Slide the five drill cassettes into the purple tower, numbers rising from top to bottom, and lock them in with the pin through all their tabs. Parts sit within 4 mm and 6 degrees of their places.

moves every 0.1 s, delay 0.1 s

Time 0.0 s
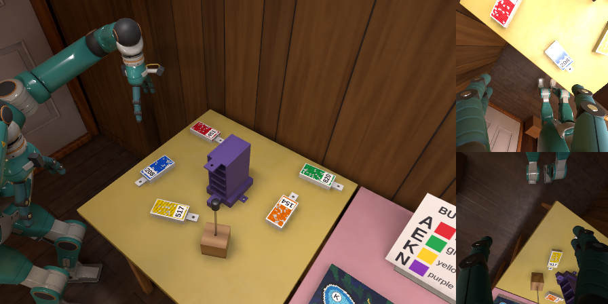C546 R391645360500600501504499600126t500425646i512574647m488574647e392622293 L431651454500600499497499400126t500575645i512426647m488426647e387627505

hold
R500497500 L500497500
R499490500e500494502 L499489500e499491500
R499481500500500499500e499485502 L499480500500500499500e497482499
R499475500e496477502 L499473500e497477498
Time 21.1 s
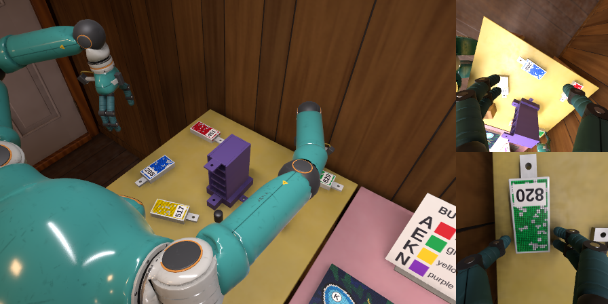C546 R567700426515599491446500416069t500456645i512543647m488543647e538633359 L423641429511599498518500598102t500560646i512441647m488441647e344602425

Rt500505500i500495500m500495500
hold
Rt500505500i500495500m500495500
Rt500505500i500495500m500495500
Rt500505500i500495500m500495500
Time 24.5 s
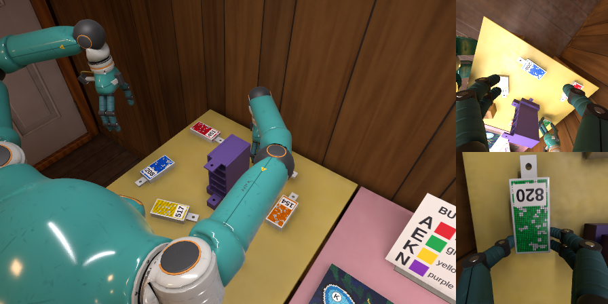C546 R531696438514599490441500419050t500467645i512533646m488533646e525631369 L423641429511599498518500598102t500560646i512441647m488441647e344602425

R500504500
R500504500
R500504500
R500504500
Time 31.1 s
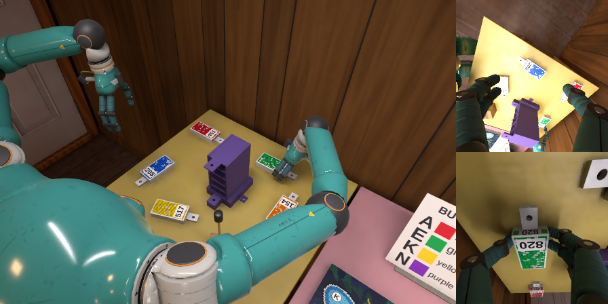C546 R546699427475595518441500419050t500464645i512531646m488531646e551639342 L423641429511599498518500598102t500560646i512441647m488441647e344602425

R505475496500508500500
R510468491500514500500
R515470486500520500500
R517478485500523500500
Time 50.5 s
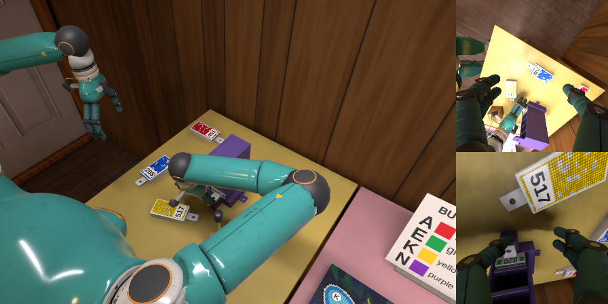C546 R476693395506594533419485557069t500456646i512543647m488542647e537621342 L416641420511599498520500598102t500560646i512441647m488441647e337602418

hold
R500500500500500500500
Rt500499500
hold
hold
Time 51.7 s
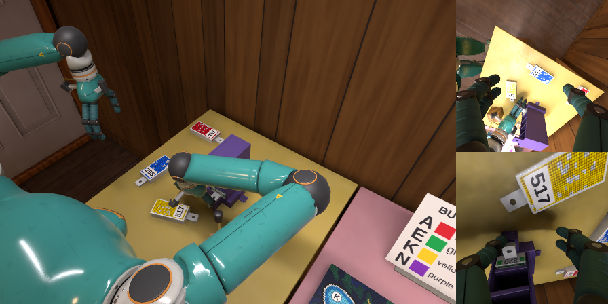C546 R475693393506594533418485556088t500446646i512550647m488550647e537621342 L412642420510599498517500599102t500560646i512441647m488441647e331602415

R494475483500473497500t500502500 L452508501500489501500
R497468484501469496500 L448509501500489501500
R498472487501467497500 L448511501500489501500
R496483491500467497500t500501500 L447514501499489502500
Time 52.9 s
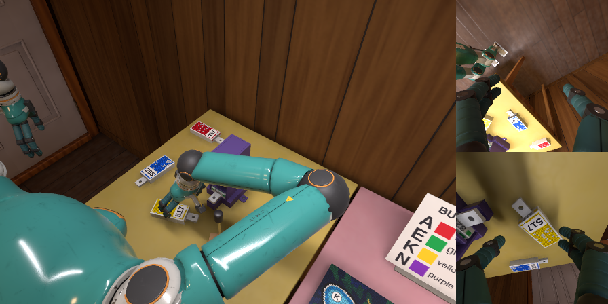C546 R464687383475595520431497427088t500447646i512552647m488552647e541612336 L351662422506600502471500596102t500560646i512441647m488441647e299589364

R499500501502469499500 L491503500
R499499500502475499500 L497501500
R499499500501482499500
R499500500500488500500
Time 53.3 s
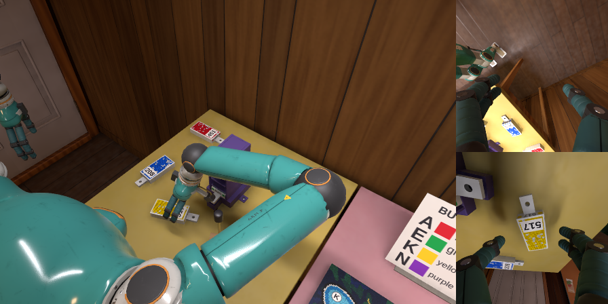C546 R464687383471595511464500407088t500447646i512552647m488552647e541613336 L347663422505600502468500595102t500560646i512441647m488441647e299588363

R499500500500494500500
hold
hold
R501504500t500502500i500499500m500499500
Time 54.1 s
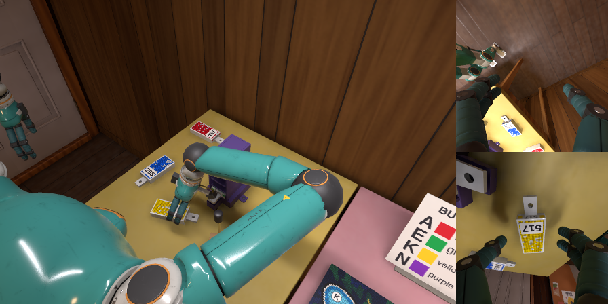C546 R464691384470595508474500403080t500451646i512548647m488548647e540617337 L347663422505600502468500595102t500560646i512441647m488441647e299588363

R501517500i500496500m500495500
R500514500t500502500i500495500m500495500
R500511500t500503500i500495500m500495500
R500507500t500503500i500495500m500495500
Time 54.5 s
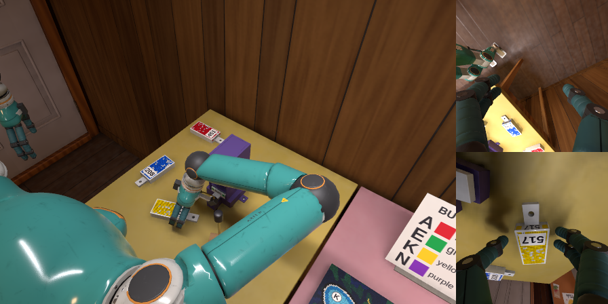C546 R464698384470595508474500403074t500452646i512544647m488543647e540620338 L347663422505600502468500595102t500560646i512441647m488441647e299588363

R500504500t500503500i500495500m500495500
Rt500504500i500495500m500495500
Rt500505500i500495500m500495500
Rt500505500i500495500m500495500
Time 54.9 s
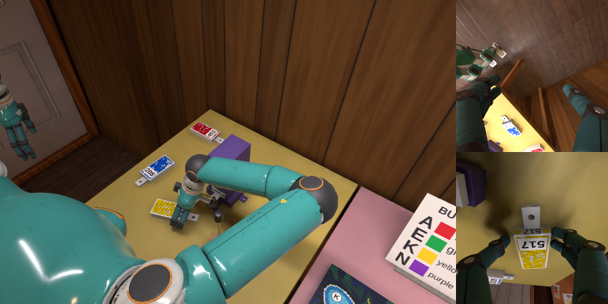C546 R464700384470595508474500403065t500456646i512539647m488538647e540622338 L347663422505600502468500595102t500560646i512441647m488441647e299588363

Rt500505500i500495500m500495500
Rt500505500i500495500m500495500
Rt500505500i500495500m500495500
Rt500500499i500495500m500500499
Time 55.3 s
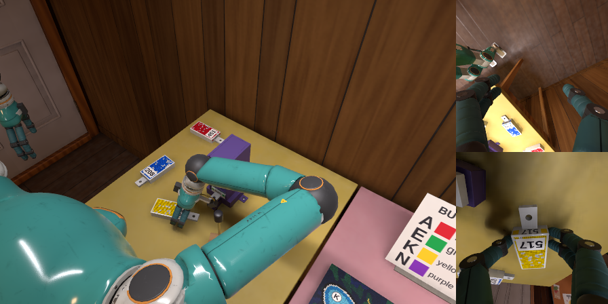C546 R464700384471595508474500403053t500462646i512532647m488532647e540622338 L347663422505600502468500595102t500560646i512441647m488441647e299588363

Rt500506499i500496499m500496499
Rt500517496i500488497m500487497
R500495500t500528493i500481495m500480495
R500489500500501500500t500530491i500479494m500478494e501490499
R501484498500510500500t500530491i500478494m500477494e504486495
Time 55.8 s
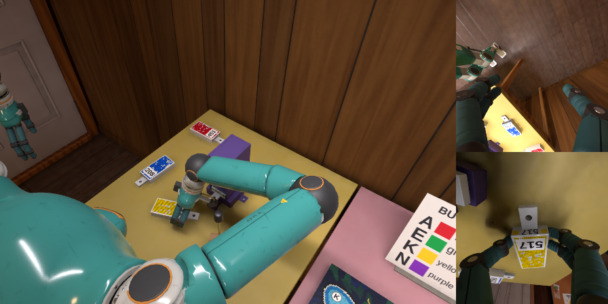C546 R464698384471595508474500403050t500464645i512531647m488531646e540621338 L347663422505600502468500595102t500560646i512441647m488441647e299588363

R502483495500520501500i500477494e506487491
R502484494501528501500 L500500500
R503486493501532501500
R504487493501535501500
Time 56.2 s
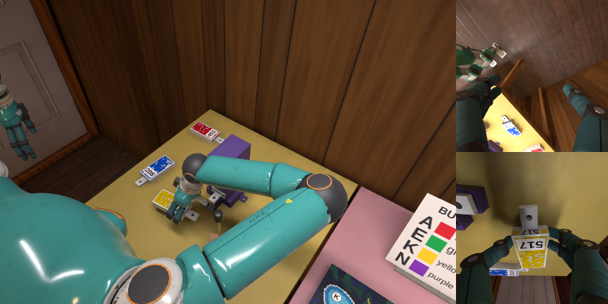C546 R465691382475595520440501420050t500464645i512531647m488531646e543615334 L347663422505600502468500595102t500560646i512441647m488441647e299589363

R504487494501536501500
R504485496501536501500
R504483497500536500500
R504479499498536500500
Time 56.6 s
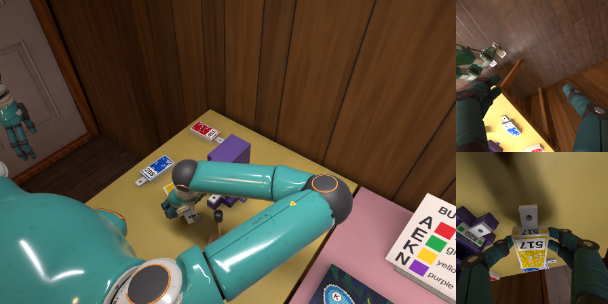C546 R467685380485594531411501455050t500464645i512531647m488531646e543614333 L347663422505600502468500595102t500560646i512441647m488441647e299589363

R503478499497536500500e487483514
R502485496497535499500
R502494491498535499500
R503506487499535500500
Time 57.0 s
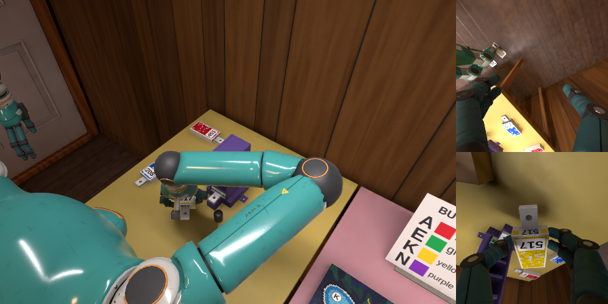C546 R469678378502595531400500506050t500464645i512531647m488531646e539608338 L347663422505600502468500595102t500560646i512441647m488441647e299588363

R504512487500534500500
R506513491501530500500
R508509498501524500500
R508505502500517500500
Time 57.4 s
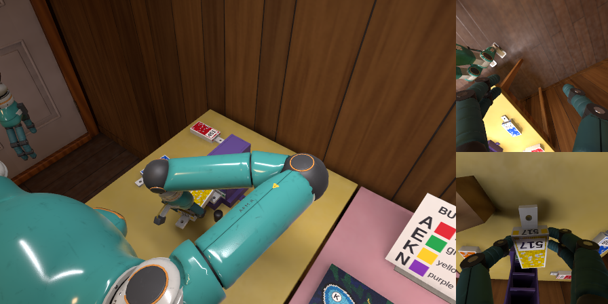C546 R471682374516595527414500551050t500464645i512531647m488531646e535612344 L347663422505600502468500595102t500560646i512441647m488441647e299588363

R506502504500510499500
R503500502500504499500
R501500501500501500500
hold
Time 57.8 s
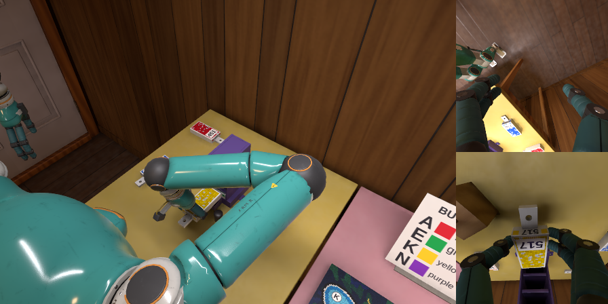C546 R474683375520595524421501562050t500464645i512531647m488531646e534613345 L347663422505600502468500595102t500560646i512441647m488441647e299588363

hold
R501500503501500500500
R502501507502501500500
R504501509502501500500
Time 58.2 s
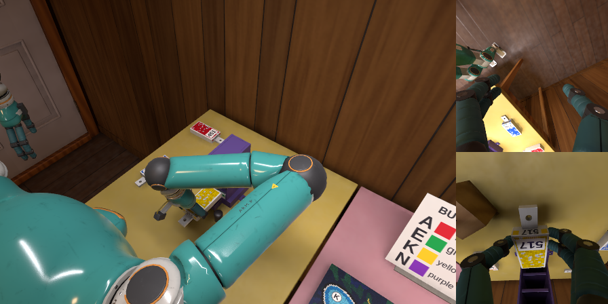C546 R474684377520595526422499562050t500464645i512531647m488531646e534614345 L347663422505600502468500595102t500560646i512441647m488441647e299588363

R505500509e503497497
R507500509501500500500e503496496
R507500509
R509500511
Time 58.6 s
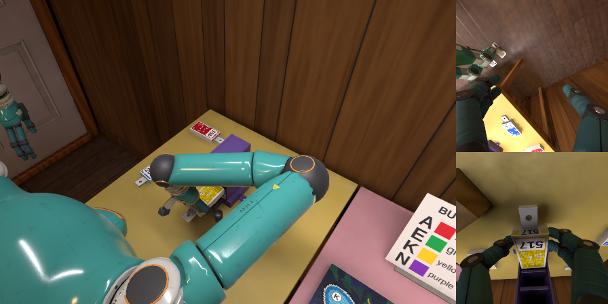C546 R476684380520594527422499562050t500464645i512531647m488531646e535613344 L347663422505600502468500595102t500560646i512441647m488441647e299588363

R511500514
R513500517
R514500518
R512500515
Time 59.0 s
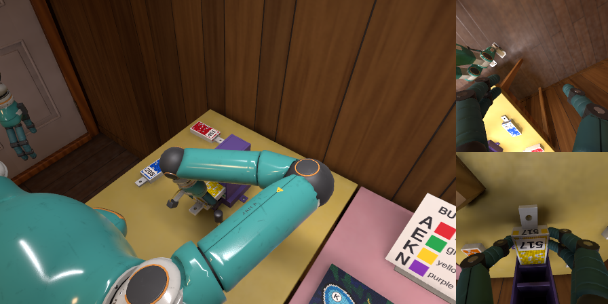C546 R481684386519594527422498562050t500464645i512531647m488531646e537613342 L347663422505600502468500595102t500560646i512441647m488441647e299588363

R509500510
R504500505
R501500502
hold
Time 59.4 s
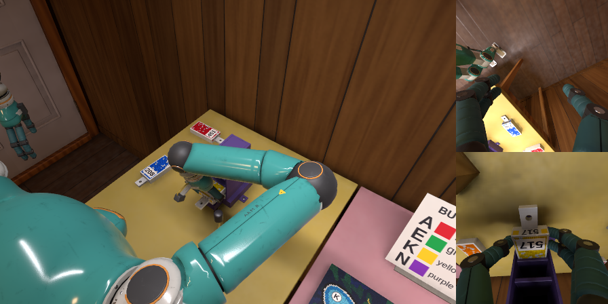C546 R484684390519594527422498562050t500464645i512531647m488531646e538613340 L347663422505600502468500595102t500560646i512441647m488441647e299588363

R500500500
Rt500522495i500483496m500482496
R500501500t500508499i500494499m500494499
Rt500499500i500501500m500501500
Rt500498500i500502500m500502500
R499500499t500497500i500503500m500503500
R496501496t500497500i500504500m500504500
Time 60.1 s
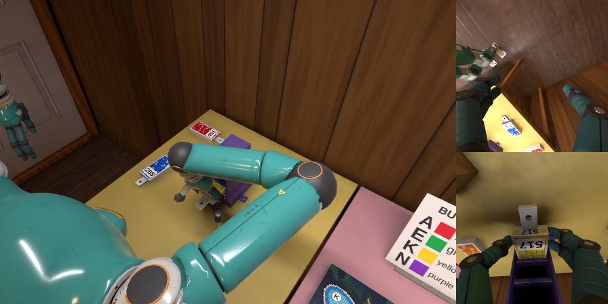C546 R484684390519594527422498562054t500462645i512533647m488533647e538613340 L347663422505600502468500595102t500560646i512441647m488441647e299588363

R491502491t500492500i500510500m500509500
R483505485t500495500
R478507480499499499500t500498500i500506500
R476508480e486504517
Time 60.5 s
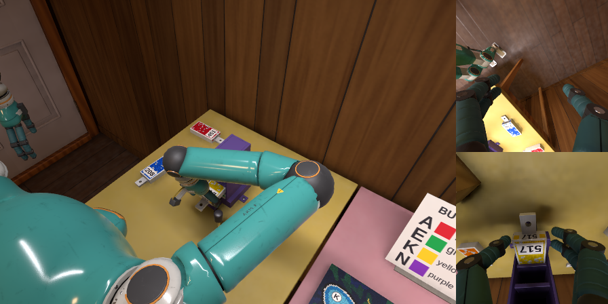C546 R479686385520594527422499562069t500455645i512542647m488541647e535615344 L347663422505600502468500595102t500560646i512441647m488441647e299588363

R475507484
R476505495
R479503507
R490501515
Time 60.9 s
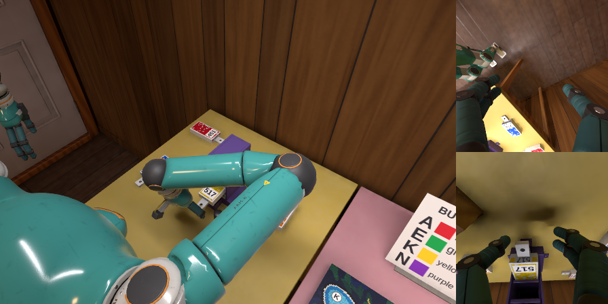C546 R470688380520594527421500562069t500456645i512543647m488542647e530617350 L347663422505600502468500595102t500560646i512441647m488441647e299589363

R502499517
R510497517
R514496517
R514497517
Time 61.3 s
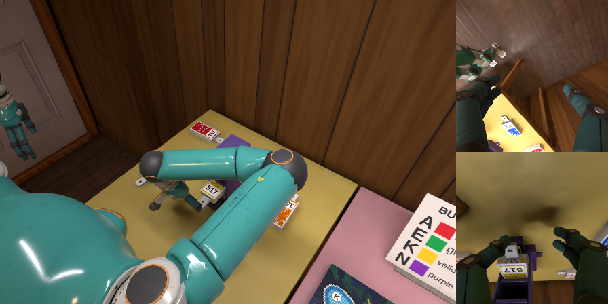C546 R469688387520594526421500562069t500456645i512543647m488542647e528617352 L347663422505600502468500595102t500560646i512441647m488441647e299588363

R513498516
R510499514
R508499511
R506499507
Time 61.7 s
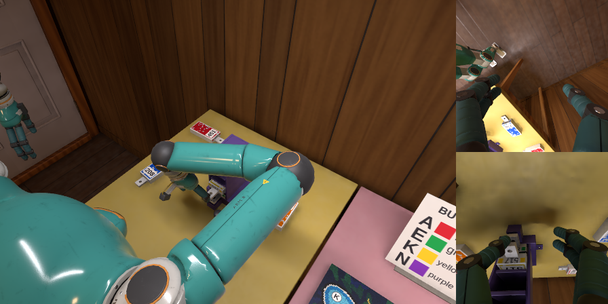C546 R474687394520594526421500562069t500456645i512543647m488542647e530616349 L347663422505600502468500595102t500560646i512441647m488441647e299588363

R504499504
hold
R501500502
hold
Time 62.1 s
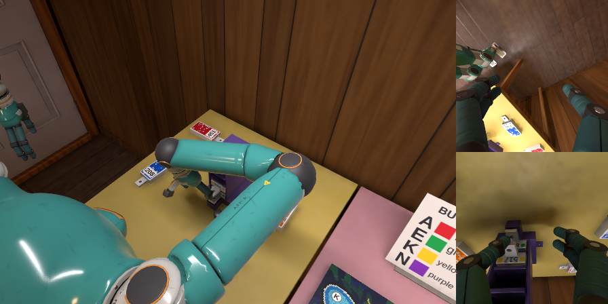C546 R476687396520595526422499562070t500456645i512543647m488542647e531616349 L347663422505600502468500595102t500560646i512441647m488441647e299588363

hold
R498500497t500496501i500504500m500505500
R494500494500499499500t500490500i500509500m500510500
R487501494500494499500t500490500
R480502499501489500500t500495500e490498509
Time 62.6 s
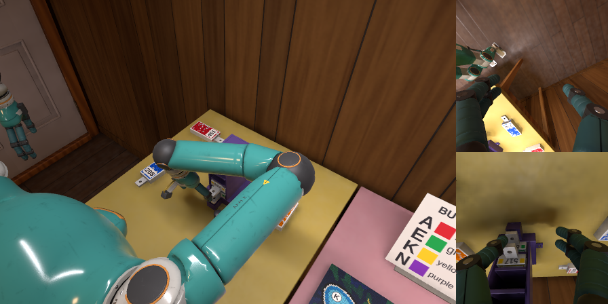C546 R474687394520594526421500561082t500450646i512548647m488549647e530616349 L347663422505600502468500595102t500560646i512441647m488441647e299588363

R474504512501486500500t500499500
R473505526501484499500
R479502539500485499500i500501500
R490498547499487500500
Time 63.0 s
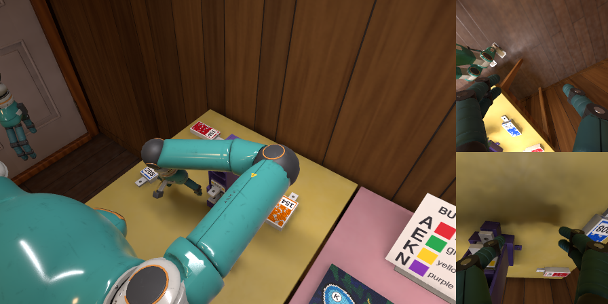C546 R463688401515594531410500543088t500447646i512551647m488552647e524617355 L347663422505600502468500595102t500560646i512441647m488441647e299589363

R504497549499483501500
R515498545499478501500
R520498538500476501500
R518498531500478501500
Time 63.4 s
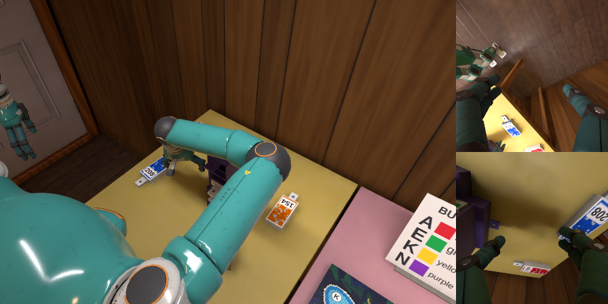C546 R465687421506595532401500517088t500447646i512552647m488552647e520618358 L347663422505600502468500595102t500560646i512441647m488441647e299589363

R512499521500484500500
R505500512500490500500e499499500
R501500505500495500500
R501500502
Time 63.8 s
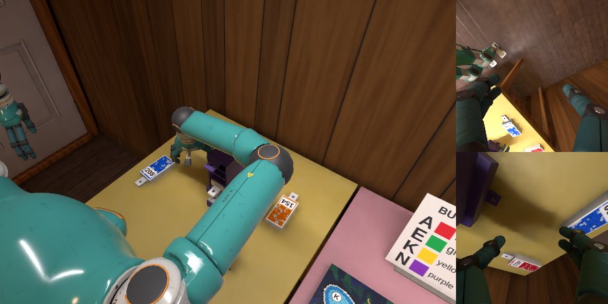C546 R470686430498595532400500496088t500447646i512552647m488552647e521618357 L347663422505600502468500595102t500560646i512441647m488441647e299588363

hold
hold
B501500501
B506498511
B516496528
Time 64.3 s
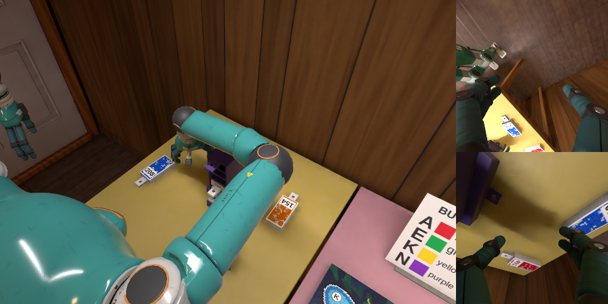C546 R469687430498595532400500495088t500447646i512552647m488552647e521619359 L347663422505600502468500595102t500560646i512441647m488441647e299588363

B526494544
B531493551
B528494547
B520496533
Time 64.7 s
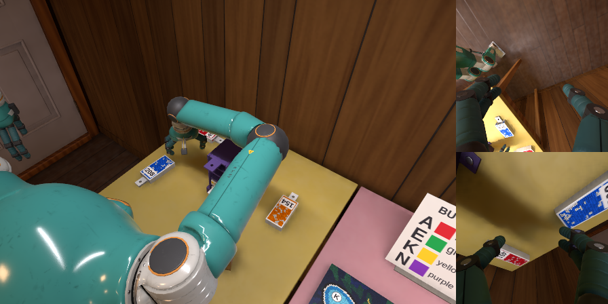C546 R460687445494595531402500482088t500447646i512552647m488552647e520619382 L340663422505600502456500590102t500560646i512441647m488441647e300588355

B508498514
hold
hold
hold
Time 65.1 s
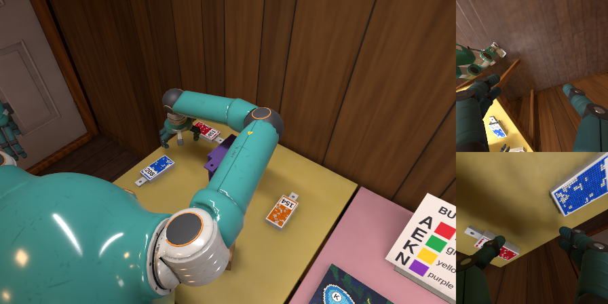C546 R457687449493595531402500478088t500447646i512552647m488552647e520619386 L337663421505600503452500588102t500560646i512441647m488441647e300588354

hold
hold
hold
R501500500500499500500
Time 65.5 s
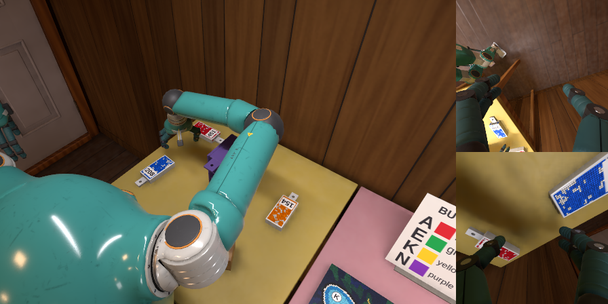C546 R457687449493595531402500478088t500447646i512552647m488552647e520619386 L337663421505600503453500588102t500560646i512441647m488441647e300588354

R505499504500496500500
R511499509500491500500
R522497517500484500500
R532496525500477500500
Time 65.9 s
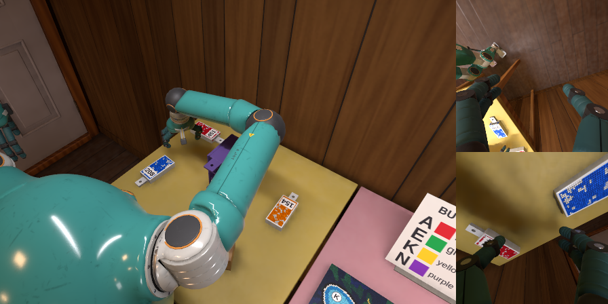C546 R459687451491595531404500472088t500447646i512552647m488552647e521619385 L337663421505600503453500588102t500560646i512441647m488441647e300588354

R538497531500473500500
R539500532499471500500
R536503529500473499500
R530504525500477499500
